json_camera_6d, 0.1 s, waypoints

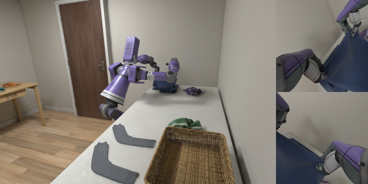R 431 -201 2001, 8 92 38, 32 -38 87, 1, tips 20 32 124, 21 50 126, 4 47 126, -13 47 122. L 238 -214 2070, 7 94 32, -70 28 -66, 3, tips 16 -32 124, 21 -50 126, 5 -49 126, -13 -48 122. Base. Camera 1393, -5 -95 -30
{"right": {"position": [0.431, -0.201, 2.001], "rotation": [-0.944, -0.055, 0.326, 0.322, -0.382, 0.866], "gripper": 0.001, "thumb": [0.020, 0.032, 0.124], "index": [0.021, 0.050, 0.126], "middle": [0.004, 0.047, 0.126], "ring": [-0.013, 0.047, 0.122]}, "left": {"position": [0.238, -0.214, 2.070], "rotation": [0.711, 0.178, -0.680, -0.699, 0.278, -0.658], "gripper": 0.003, "thumb": [0.016, -0.032, 0.124], "index": [0.021, -0.050, 0.126], "middle": [0.005, -0.049, 0.126], "ring": [-0.013, -0.048, 0.122]}, "base": [0.000, 0.000, 0.000]}

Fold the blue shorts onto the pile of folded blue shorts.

{"right": {"position": [0.432, -0.200, 2.006], "rotation": [-0.945, -0.056, 0.322, 0.319, -0.378, 0.869], "gripper": 0.001, "thumb": [0.020, 0.072, 0.104], "index": [0.018, 0.024, 0.112], "middle": [0.005, 0.035, 0.118], "ring": [-0.013, 0.048, 0.122]}, "left": {"position": [0.240, -0.213, 2.076], "rotation": [0.718, 0.178, -0.673, -0.693, 0.281, -0.664], "gripper": 0.000, "thumb": [0.021, -0.073, 0.103], "index": [0.017, -0.024, 0.111], "middle": [0.005, -0.035, 0.118], "ring": [-0.012, -0.046, 0.122]}, "base": [0.000, 0.001, -0.001]}
